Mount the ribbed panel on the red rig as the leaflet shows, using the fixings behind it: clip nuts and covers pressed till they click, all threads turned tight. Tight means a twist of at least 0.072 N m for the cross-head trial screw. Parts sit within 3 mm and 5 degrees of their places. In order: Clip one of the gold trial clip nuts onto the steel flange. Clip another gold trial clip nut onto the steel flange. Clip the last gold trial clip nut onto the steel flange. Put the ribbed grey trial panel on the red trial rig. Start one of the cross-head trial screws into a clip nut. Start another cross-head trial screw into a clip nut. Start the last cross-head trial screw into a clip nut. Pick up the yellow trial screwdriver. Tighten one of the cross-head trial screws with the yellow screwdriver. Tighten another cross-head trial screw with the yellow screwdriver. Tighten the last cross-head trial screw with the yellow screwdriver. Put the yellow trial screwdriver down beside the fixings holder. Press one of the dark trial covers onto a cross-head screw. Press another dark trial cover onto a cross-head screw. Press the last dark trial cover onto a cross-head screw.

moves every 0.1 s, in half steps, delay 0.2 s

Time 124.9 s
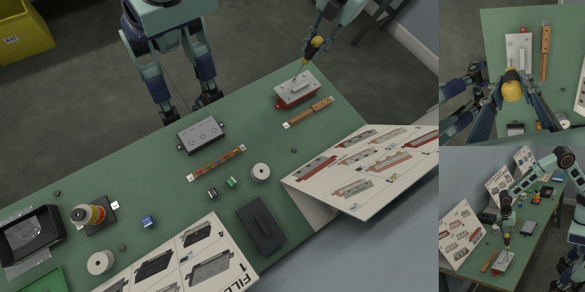C570 R575622369500600500568500427030e511502405

R499506506498606501500
R499506506498606501500
R501506504500606500500
R501506504498606501500e516512538
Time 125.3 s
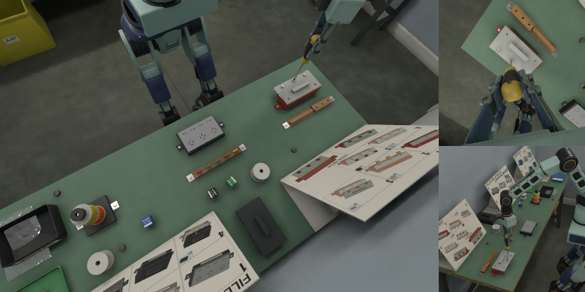C570 R574622371499600500486500401030e513503411

R502506503498606501500
R504506505498604501500
R504506502498604501500e517520540
R504506502498604501500
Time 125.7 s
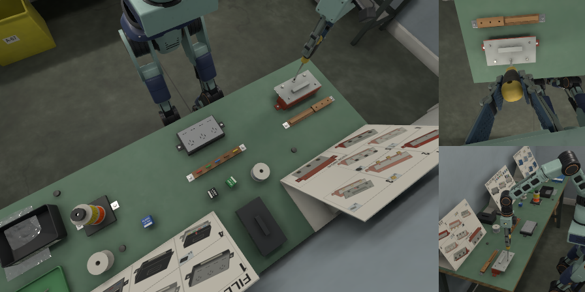C570 R575622372500600500419500441030e516506418

R504506502498604501500
R504506502498604501500
R504506499498606501500e522528539
R504506499498608501500
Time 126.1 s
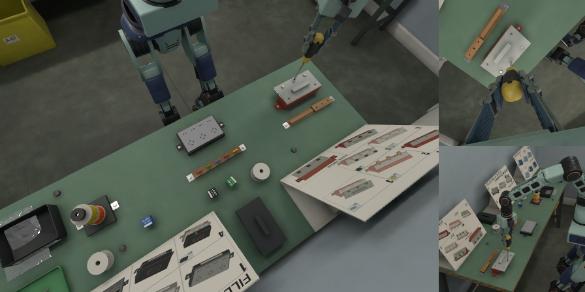C570 R576622372500600500401500516030e520509425

R505506496498606501500
R503506498498604501500
R502506496498604501500e521536532
R502506496498606501500
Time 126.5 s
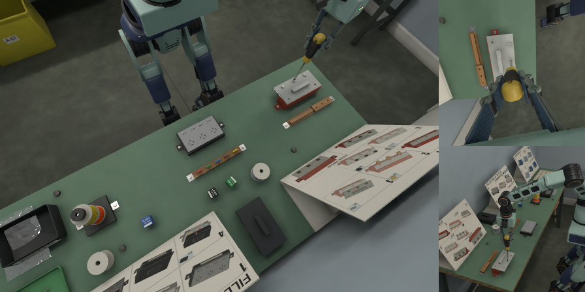C570 R577622372500600500443500582030e524515431

R501506494498606501500
R499506496498606501500e520538527
R499506496498606501500
R499506496498600501500
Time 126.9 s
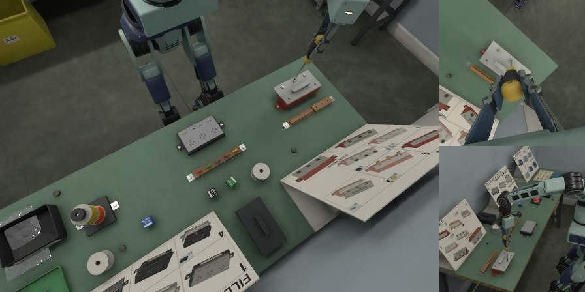C570 R577622371500600500518500598030e528521436

R499506498498562501500
R499506498498526501500
hold
hold
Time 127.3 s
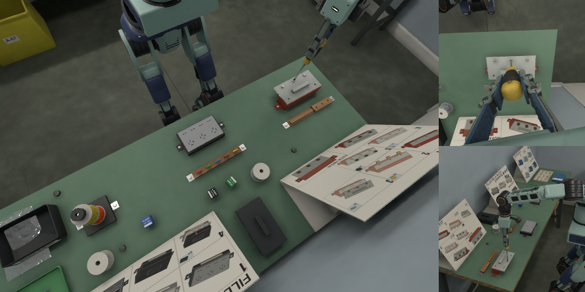C570 R577622370500600500573500568030e530527440

R500498500498498501500
R498490501498488501500
R497488500500450500500e491486494
R496492501500412500500
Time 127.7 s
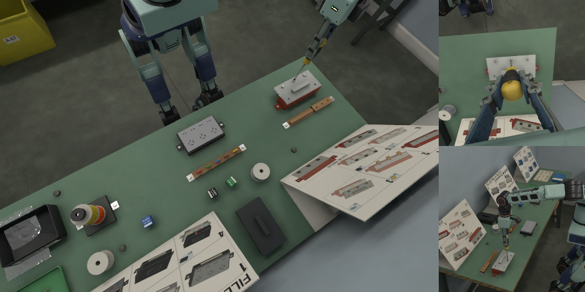C570 R577622370500600500574500567030e530527440

R494498502500394500500
R492498503500394500500
R491498502500392500500
R491500502500392500500e482470476
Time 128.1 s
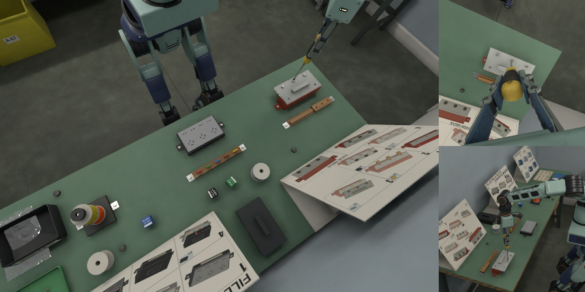C570 R576620370500600499527501596030e527522438

R490500500500392500500
R490498500500390500500
R489498498500394500500
R489498498498392501500
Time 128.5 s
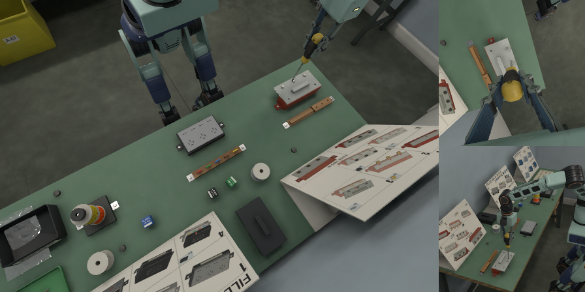C570 R574620370500600499447500585030e522514432

R488498497498390501500e480476470
R486498495501394502500e482478469
R488500494501392502500e481478464
R490498493500392500500e479480466
